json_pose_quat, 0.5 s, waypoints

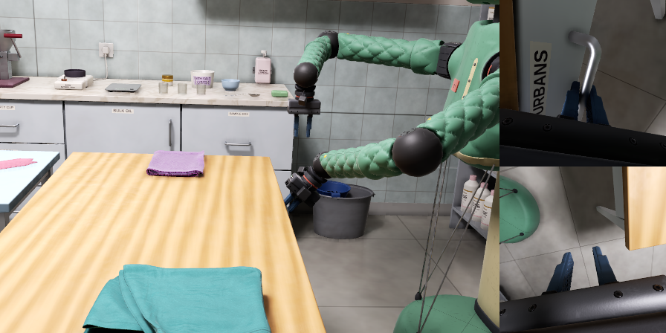R 658 -131 906, 0 0 -100, 100 0 0, 31. L 745 108 699, 64 -1 -77, -77 1 -64, 12. Base. Camera 996 1898 1375, -7 -96 -28, -100 6 4
{"right": {"position": [0.658, -0.131, 0.906], "rotation": [0.000, 0.708, 0.706, 0.000], "gripper": 0.031}, "left": {"position": [0.745, 0.108, 0.699], "rotation": [0.238, -0.661, 0.669, -0.242], "gripper": 0.012}, "base": [0.000, 0.000, 0.000]}

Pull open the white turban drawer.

{"left": {"position": [0.738, 0.108, 0.700], "rotation": [0.239, -0.659, 0.671, -0.242], "gripper": 0.000}}
